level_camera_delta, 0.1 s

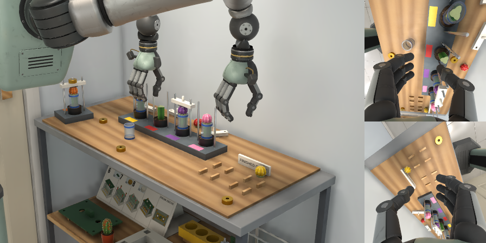R 155 520 1418, -3 100 -1, -95 -3 -33, 47, tips 0 -33 145, 23 31 147, 0 32 147, -23 31 147. L -111 582 1756, -2 100 -3, 73 3 68, 49, tips 0 34 145, 23 -32 146, 0 -33 147, -23 -32 147. Base. Camera 1578, 0 36 93, 100 -1 0

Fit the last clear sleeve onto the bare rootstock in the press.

R500500500500500500499t500500500i500500500m500500500r500500500 L460516476500500500501t500500499i500500500m500499500r500500501 B500500500
